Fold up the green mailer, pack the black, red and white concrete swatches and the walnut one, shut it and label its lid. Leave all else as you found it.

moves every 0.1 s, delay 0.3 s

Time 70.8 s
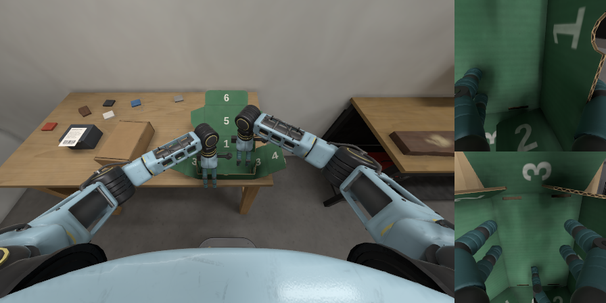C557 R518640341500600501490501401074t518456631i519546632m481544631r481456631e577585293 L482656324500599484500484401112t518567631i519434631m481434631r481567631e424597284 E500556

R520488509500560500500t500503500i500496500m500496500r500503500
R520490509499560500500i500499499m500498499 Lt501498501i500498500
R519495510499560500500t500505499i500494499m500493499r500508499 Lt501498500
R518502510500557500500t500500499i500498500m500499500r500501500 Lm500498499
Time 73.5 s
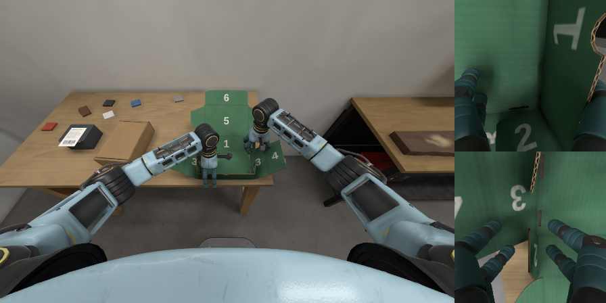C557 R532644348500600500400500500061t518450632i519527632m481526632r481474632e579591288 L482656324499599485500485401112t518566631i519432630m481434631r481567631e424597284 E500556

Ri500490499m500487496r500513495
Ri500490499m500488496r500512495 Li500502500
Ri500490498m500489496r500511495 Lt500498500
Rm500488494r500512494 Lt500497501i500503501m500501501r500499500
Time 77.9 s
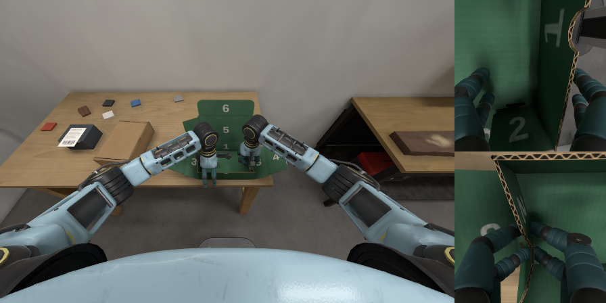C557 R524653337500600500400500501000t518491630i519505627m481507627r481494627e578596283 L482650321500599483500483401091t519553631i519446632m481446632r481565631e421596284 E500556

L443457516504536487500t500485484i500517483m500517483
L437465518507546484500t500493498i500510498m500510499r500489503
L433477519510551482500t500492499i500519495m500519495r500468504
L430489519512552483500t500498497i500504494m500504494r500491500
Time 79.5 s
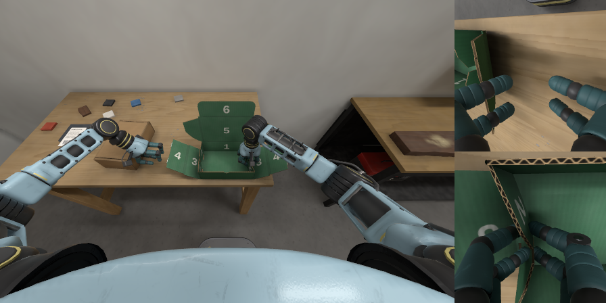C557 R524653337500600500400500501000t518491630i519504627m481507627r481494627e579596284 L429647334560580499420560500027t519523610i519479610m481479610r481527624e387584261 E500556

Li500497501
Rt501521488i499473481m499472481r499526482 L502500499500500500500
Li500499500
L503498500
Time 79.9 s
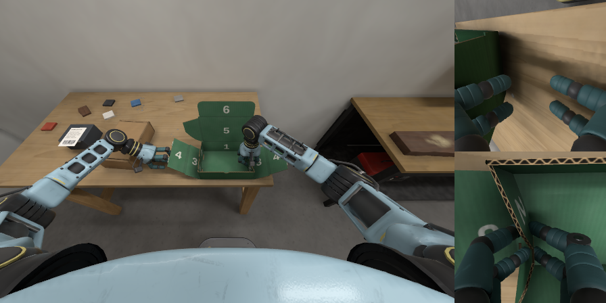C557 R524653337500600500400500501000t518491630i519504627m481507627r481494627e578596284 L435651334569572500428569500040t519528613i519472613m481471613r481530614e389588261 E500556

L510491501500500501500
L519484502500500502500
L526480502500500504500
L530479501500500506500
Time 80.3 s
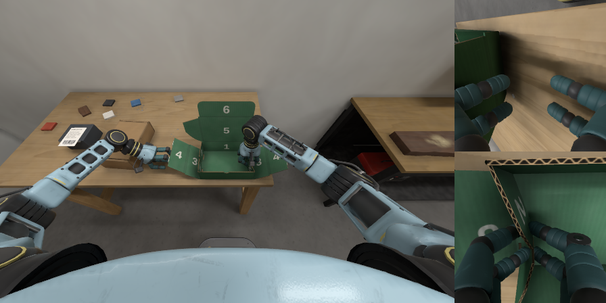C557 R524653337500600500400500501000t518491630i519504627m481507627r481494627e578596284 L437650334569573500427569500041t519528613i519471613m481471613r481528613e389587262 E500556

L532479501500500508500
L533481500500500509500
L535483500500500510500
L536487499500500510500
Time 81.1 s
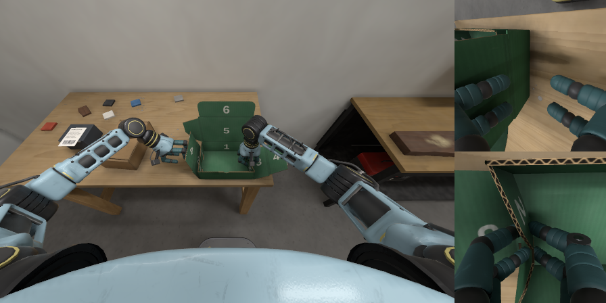C557 R524653337500600500400500501000t518491630i519504627m481507627r481494627e578596284 L456640335555584500416555500041t519528613i519471613m481471613r481528613e391586267 E500556

R502500499 L531504500500500508500
R502499499 L530508499501500508500
L528513499501500508500i500499501
R501499499i499473481m499472480r499527481 L526518498500500510500
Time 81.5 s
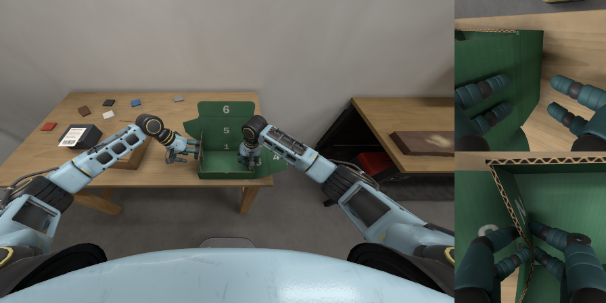C557 R524653337500600500400500501000t518491630i519504627m481507627r481494627e578596284 L466640334545589500411545500040t519528613i519472612m481472612r481528613e396587273 E500556

L519523498500500517500i500497502m500497502
L512528498500500524500m500497502
L504530499500500529500i500497502m500497502
Ri499473481m499472480r499527481 L498528499501500530500
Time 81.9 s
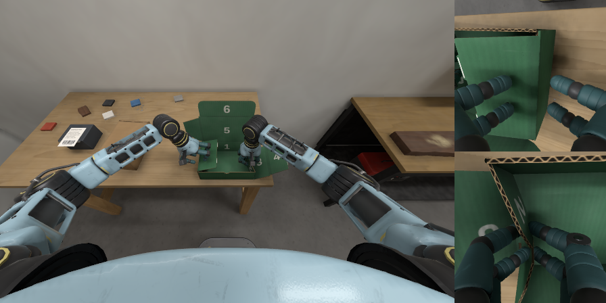C557 R524652337500600500400500501000t518491630i519504627m481507627r481494627e578596283 L473645334534594500406534500039t519528613i519473612m481473612r481528613e403590277 E500556

R499500499i499473481m499472480r499527481 L496519499501500523500i500498501
Ri499473481m499472480r499527481
Ri499473481m499472480r499527481 L498504499m500499500
Ri499473481m499472480r499527481 Li500499500
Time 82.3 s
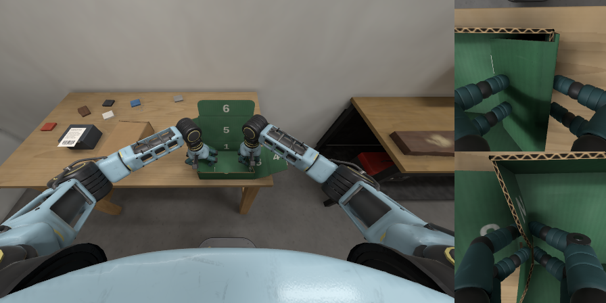C557 R523652337500600500400500501000t518491630i519504627m481507627r481494627e578596283 L473654334502600500400502500042t519528613i519470614m481470614r481528613e413591284 E500556

Ri499473481m499472480r499527481 Lm500500499
Rt501520489i499473481m499472480r499527481
Ri499473481m499472480r499527481 L499501500t500498497m500499500r500498497
Ri499473481m499472479r499527480 L498502500i500499500m500499500
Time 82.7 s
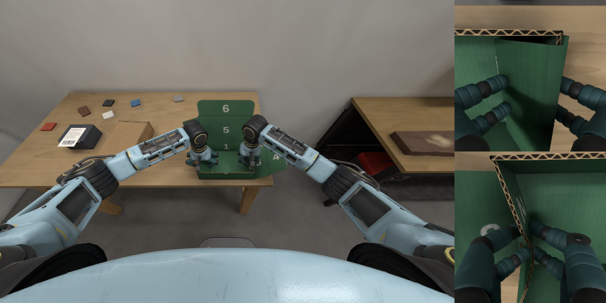C557 R524652337500600500400500501000t518491630i519504627m481507627r481494627e578596283 L473655334499600501400499500041t519528613i519471613m481471613r481528613e415591285 E500556

Ri499473481m499472479r499527480 L497503499t500498497i500499500r500498497
Ri499473481m499472480r499527481 L496504499t500497498i500500501r500497498
Ri498473481m499472480r499527481 L496505499t500496499i500500501r500496499
Ri498473481m499472480r498527481 L496505499t500496499i500499500r500496499
Ri498473481m498472479r498527480 L496505499t500495500i500500499r500495500
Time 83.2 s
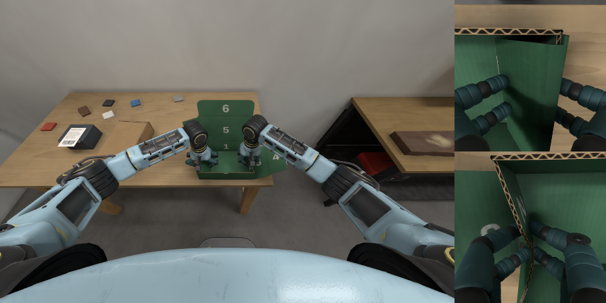C557 R523652337500600500400500501000t518491630i519504627m481507627r481494627e578596283 L472655334500600501400500500039t519526610i519471613m481471613r481526610e414591285 E500556

Ri498473481m498472479r498527480 L496505499t500495500i500500499r500495500
Ri498473481m498472479r498527480 L497504499t500495500i500500501r500495500
Rt501520490i498473481m498472479r498527480 L497504499t500495500i500499501r500495500
Ri498473481m498472479r498527480 L497504499t500495500r500495500
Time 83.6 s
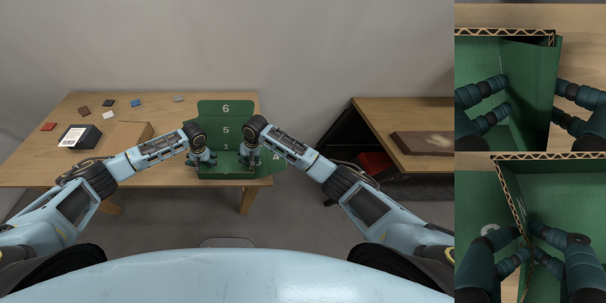C557 R523652337500600500400500501000t519491630i519504627m481507627r481494627e578596283 L471657334500600501400500500033t519520609i519471613m481471613r481521609e414591284 E500556

Ri498473481m498472479r498527480 L497505499t500501500r500495500
Ri498473481m498472479r498527480 L497505499r500495500
Ri498474481m498472479r498527480 L497505499r500497500
Ri498474481m498472479r498527480 L497504499t500494497i500509497m500509497r500495496
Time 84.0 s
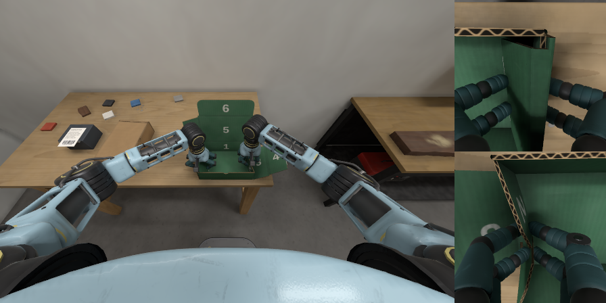C557 R524652337500600500400500501000t519491630i519504627m481507627r481494627e578596283 L470658334500600501400500500028t519515609i519470614m481471613r481516609e414591284 E500556

Ri498474481m498471479r498527480 L497504499t500489494i500517492m500517492r500489491
Ri498474481m498471479r498527480 L496504499t500487492i500523488m500522488r500485487
Ri498474481m498472479r498527480
Ri498474481m498472479r498527480 Lt500493496i500516492m500516492r500487490
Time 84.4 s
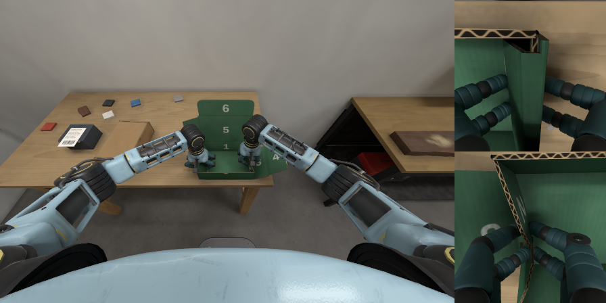C557 R523652337500600500400500501000t519491630i519504627m481507627r481494627e578596283 L469660334500600501400500500026t519514608i519472613m481473612r481512608e413592283 E500556

Ri498474481m498472479r498527480 Lt500497498i500509496m500509496r500491494
Ri498474482m498472480r498527480 Lt500491497i500507493m500507494r500487494
Ri498474482m498472480r498527480
Ri498474482m498472480r498527480 Li500508492m500508493r500486493
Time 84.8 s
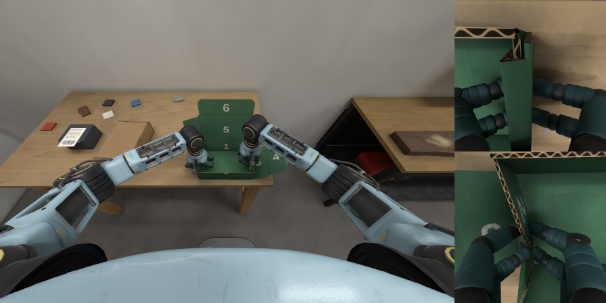C557 R524652337500600500400500501000t519491630i519504627m481507627r481494627e578596283 L468661334500600500400500500005t519506604i519485608m481485607r481506603e413592283 E500556

Ri498474482m498472480r498527480 Lt500493496i500511491m500511492r500487492
Ri498474482m498472480r498528480 Lt500493495i500512490m500512490
Ri498474481m498472479r498528479 Lr500488491
Ri498474481m498472479r498528479 Lm500512491
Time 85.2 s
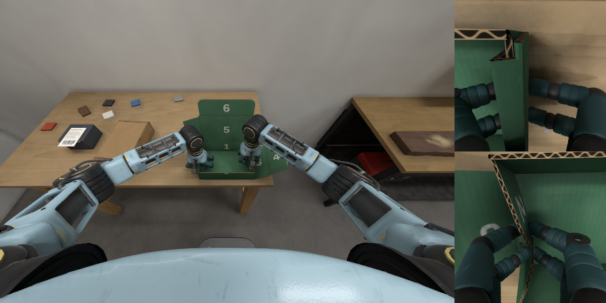C557 R524652337500600500400500501000t519490631i519504627m481507627r481494627e578596283 L468661334500600501400500500003t519502605i519483608m481483608r481502605e413592283 E500556

Ri498474481m498472479r498528479
Ri498474481m498472479r498528479
Ri498474481m498472479r498528479
Ri498474481m498472479r498528479
Ri498474481m498472479r498528479
Ri498474481m498472479r498528479
Rt501515493i498480488m498477486r498522486 L502500500t500495496i500508495m500508495r500491494
Rt501511496i498486493m498483491r498516491 L502502499t500497498i500504497m500504497r500494497
Rt501509497i498491496m498487494r498512494 L502504499t500498498i500501498m500502498r500496498
Rt500507497i498494497m498491495r498509495 L502506499t500499499i500500499m500501499r500497499
Rt500506498i498496499m498493497r499506497 L502508499i500499500m500499500r500498500
R499503499t500505498i498497499m498495498r499505498 L502509499t500500501r500499501
R499504499t500504498i498498500m499497499r499503499 L502511499i500499501r500500502
R499505499i498499499m499498499r499503499 L502510499t500501501i500499501m500500501r500500501
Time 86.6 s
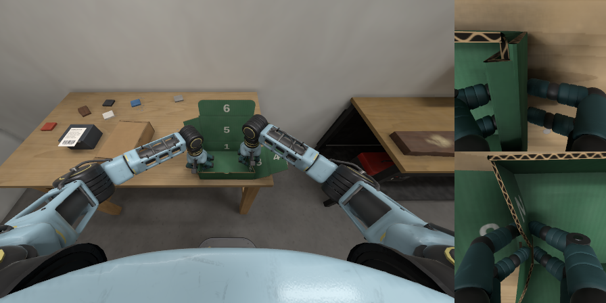C557 R524652337500600500400500501000t519490631i519505628m481507628r481492627e578596284 L468661335500600501400500500005t519502604i519481608m481481607r481502604e413592283 E500556

R499505499i498499500m499498500r499502500 L502508499m500499501
R499506500t500503499i498498499m499498499r499501500 Lt500501501i500499500
Ri498497499m499499499 Li500500499r500500501
R500505500t501502500i498497499m499499500 Lt500500502i500501498m500502499r500499501
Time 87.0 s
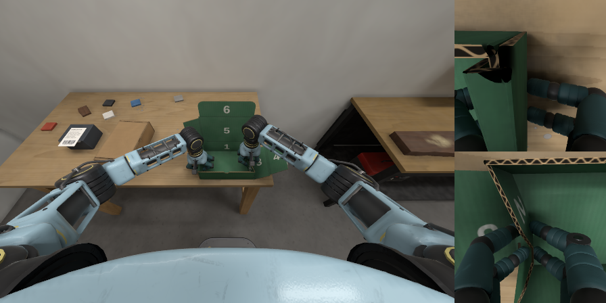C557 R523653337500600500400500501000t518491630i519507629m481508628r481492628e578596284 L468663335500600501400500500008t519503605i519480609m481480608r481503606e414593283 E500556

Ri498497499m499500500
Ri498498499m499499500
Rt500502499i498498499m499499500
Ri498498499m499499500 Lm500501499
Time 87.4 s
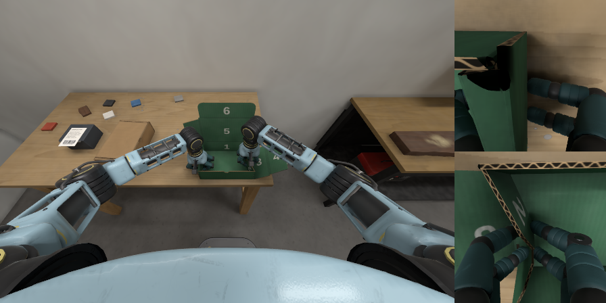C557 R523654338500600500400500501001t519490631i519507629m481509628r481491628e577597284 L468663335501600501400501500008t519504607i519480608m481480608r481503606e414593283 E500556

R501500500i498498499m499499500
Ri498497499
Ri498497499
Ri498497499
Ri498498499
Rt500501500i499499500m500499500r500501500
Rt500499500i500501500m500501500r500499500
Rt500497500i500503500m500503500r500497500
Rt500495500i500505500m500505500r500495500
Rt500483500i500516501m500516501r500484501
Ri500516502m500515502r500483502
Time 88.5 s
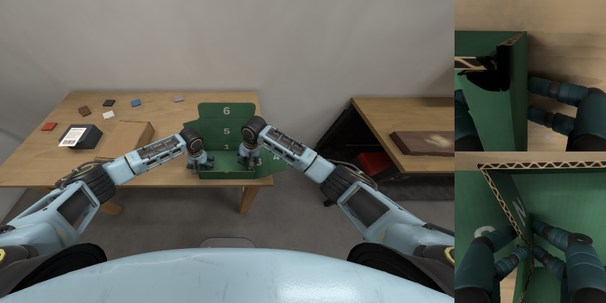C557 R523654337500600500400500501003t519489631i519509629m481510629r481490628e577597284 L468663335501600501400501500008t519504607i519480607m481480608r481503607e414593283 E500556

Ri500514502m500512502r500485502
Ri500508501m500507501
hold
hold
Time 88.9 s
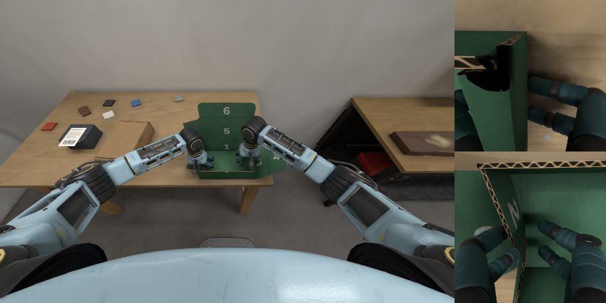C557 R523654337500600500400500501032t519474631i519522630m481523630r481476630e577597284 L468663335501600501400501500008t519504607i519480607m481480608r481503607e414593283 E500556

Rr500499500
Ri500501500
R500495500r500499500
R500487500
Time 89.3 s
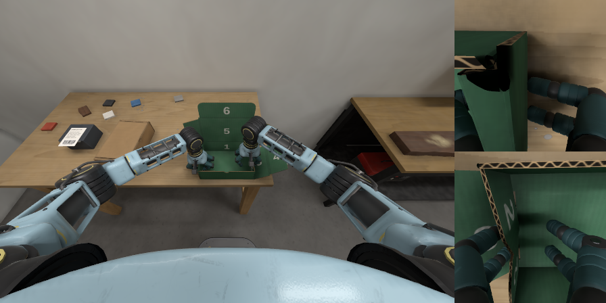C557 R523654337500600500400500501039t519472631i519527631m481528631r481470631e577597284 L468663335501600501400501500008t519504607i519480607m481480608r481503607e414593283 E500556

R500474500
R501461500
R501453500
R501450499
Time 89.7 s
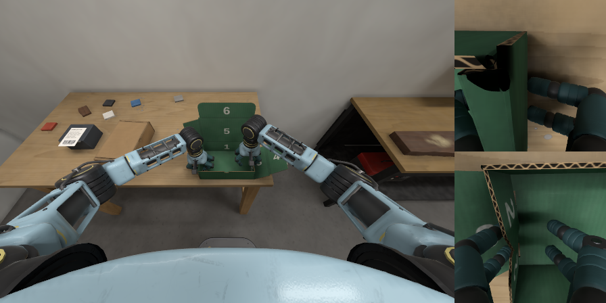C557 R523650337500600500400500501040t519472631i519528631m481528631r481469631e578596285 L468663335501600501400501500008t519504607i519480607m481480608r481503607e414593283 E500556

R501462500r500501500
R501478500r500503500
hold
hold
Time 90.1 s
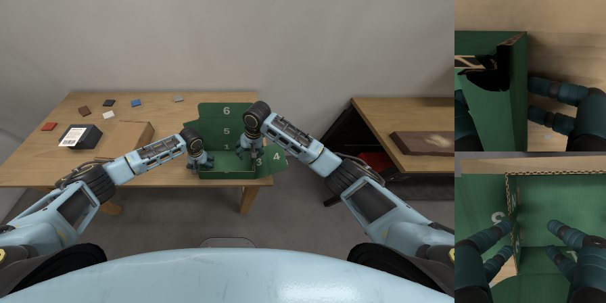C557 R523634337500600500400500501040t519472631i519528631m481528631r481470631e580592287 L468663335501600501400501500008t519504607i519480607m481480608r481503607e414593283 E500556

hold
hold
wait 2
R501501499
hold
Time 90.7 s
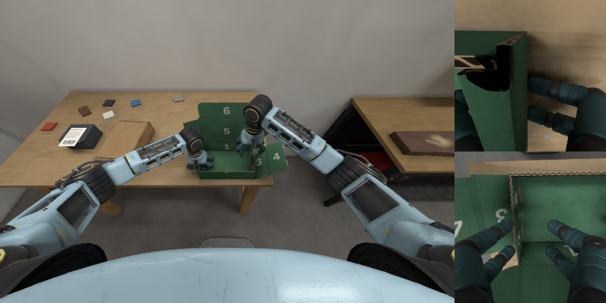C557 R523633337500600500400500501040t519472631i519528631m481528631r481472631e579591288 L468663335501600501400501500008t519504607i519480607m481480608r481503607e414593283 E500556

hold
R501500500
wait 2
Rt500499501i500501501m500501501r500499501
Rt500491502i500509502m500509502r500491502
Rt500478503i500522503m500522503r500478503
Rt500469501i500531501m500532501r500468501
Rt500472498i500530498m500530498r500470498
Rm500520497
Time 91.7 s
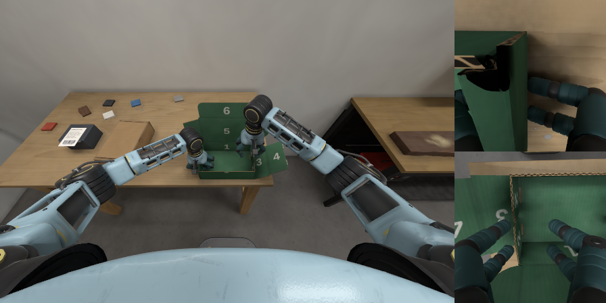C557 R523633337500600500400500501057t519462633i519536633m481536633r481464633e579591288 L468663335501600501400501500008t519504607i519480607m481480608r481503607e414593283 E500556

hold
Rt500497499
hold
R506497500t500509500i500491500m500491500r500509500
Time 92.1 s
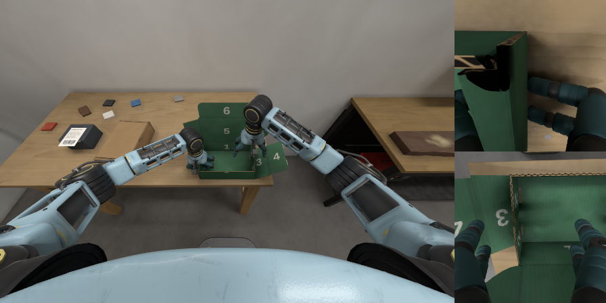C557 R523633337500600500400500501112t519435632i519564632m481564632r481436632e579591288 L468663335501600501400501500008t519504607i519480607m481480608r481503607e414593283 E500556

R517488501t500512500i500489500m500489500r500512500
R529481502500500502500t500511500i500489500m500489500r500511500e526487498
R538477502500500504500t500510499i500490499m500490499r500510499e536483494
R544481501500500506500t500511499i500490499m500490499r500511499
R547489499500500508500t500511495i500490497m500490497r500511496
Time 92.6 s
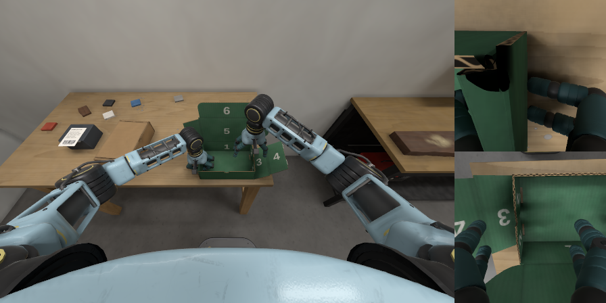C557 R527630337500600500400500501094t519445631i519556632m481556632r481445632e583590287 L468663335501600501400501500008t519504607i519480607m481480608r481503607e414593283 E500556

R548498497500500508500t500513486i500489489m500488489r500512488
R548506496500500508500t500516483i500485484m500485484r500517482
R547512495499500508500t500507495i500492496m500492496r500507497
R546515495499500508500t500498500i500499497m500499497r500500497
